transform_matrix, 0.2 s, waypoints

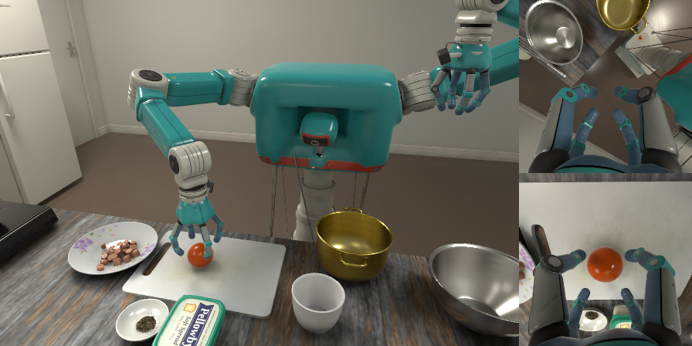R 516 -248 69, 0 1 -100, 71 70 0, 75, tips 0 -44 123, 44 0 123, 0 44 123, -44 0 123. L 325 285 376, 0 1 -100, 0 -100 -1, 36, tips 0 25 123, 25 0 123, 0 -24 123, -25 0 123. Camera 1101 29 551, -88 -20 -43, -22 98 0
right matrix: -0.702 0.713 -0.001 0.516 0.713 0.701 0.008 -0.248 0.006 0.005 -1.000 0.069; gripper: 0.075; thumb: 0.000 -0.044 0.123; index: 0.044 0.000 0.123; middle: 0.000 0.044 0.123; ring: -0.044 0.000 0.123
left matrix: 1.000 0.000 0.003 0.325 0.000 -1.000 0.006 0.285 0.003 -0.006 -1.000 0.376; gripper: 0.036; thumb: 0.000 0.025 0.123; index: 0.025 0.000 0.123; middle: 0.000 -0.024 0.123; ring: -0.025 0.000 0.123

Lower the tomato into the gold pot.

right matrix: -0.702 0.712 -0.001 0.515 0.712 0.702 0.007 -0.247 0.006 0.005 -1.000 0.046; gripper: 0.054; thumb: 0.000 -0.032 0.121; index: 0.027 0.000 0.120; middle: 0.000 0.027 0.120; ring: -0.027 0.000 0.120
left matrix: 1.000 0.000 0.003 0.325 0.000 -1.000 0.006 0.285 0.003 -0.006 -1.000 0.377; index: 0.024 0.000 0.123; middle: 0.000 -0.025 0.123; ring: -0.024 0.000 0.123
